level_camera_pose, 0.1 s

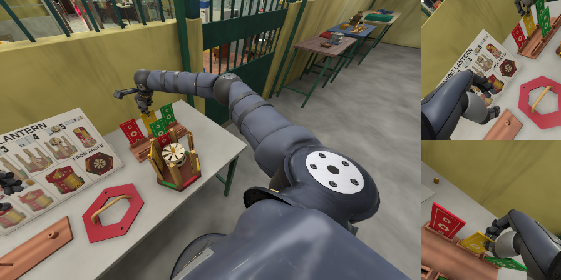R -316 437 561, 3 100 -3, -69 4 72, 0, tips 15 39 124, 24 54 125, 6 54 125, -10 40 59, -21 40 54. L -463 326 113, 1 100 0, 37 0 -93, 24, tips 15 -27 124, 23 -66 126, 6 -66 125, -10 -40 66, -22 -39 59. Base. Camera 598, 0 75 66, 100 0 0
R421609390503600497431504572000t500500500i500500500m500500500r500500500l500500500 L384582278501600500537500407024t500500500i500500500m500500500r500500500l500500500 B500500500

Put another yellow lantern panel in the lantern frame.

R421605390t501508497i499496499m499495498r500501498l500501499 Li500499500l500500499
